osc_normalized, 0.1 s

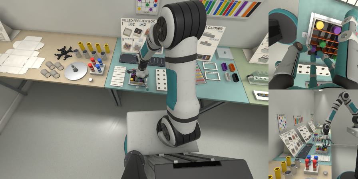R 495 106 79, 2 0 -100, 64 -76 1, 22, tips 0 -19 146, 110 -36 132, 11 16 147, -12 15 146, -110 -36 132. Base. Camera 6 185 855, 45 -2 -89, -5 -100 0

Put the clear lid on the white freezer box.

[-0.001, 0.000, 0.028, 0.000, 0.000, 0.000, 0.71, 0.000, 0.000, 0.000, 0.000, 0.000, 0.000, 0.000, 0.000, 0.000, 0.000, 0.000, 0.000, 0.000, 0.000, 0.000, 0.000, 0.000, 0.000]
